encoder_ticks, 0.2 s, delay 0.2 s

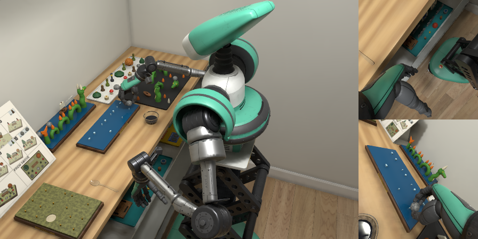R joints 28 40 -26 111 45 -70 5, 511 -167 68, 5 2 -100, 86 50 6, 20, tips 15 28 125, 25 63 126, 7 62 125, -10 43 56, -22 42 51. L joints -34 45 9 140 45 -95 13, 181 268 -28, -61 10 -78, -74 26 61, 96, tips 15 12 123, 21 -106 124, 4 -106 125, -13 -107 122, -28 -104 102. Torso joints 292. Base. Camera -190 1032 1035, 27 -74 -62, -94 -35 1
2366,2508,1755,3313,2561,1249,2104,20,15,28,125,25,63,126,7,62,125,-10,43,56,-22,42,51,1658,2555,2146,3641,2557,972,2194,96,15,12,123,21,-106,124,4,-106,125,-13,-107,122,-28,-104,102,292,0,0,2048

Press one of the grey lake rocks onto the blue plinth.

2363,2503,1752,3312,2553,1256,2106,5,18,48,119,23,51,122,6,55,122,-10,43,56,-22,42,51,1658,2554,2146,3640,2558,972,2194,96,15,12,123,21,-106,124,4,-106,125,-13,-107,122,-28,-104,102,292,0,0,2048
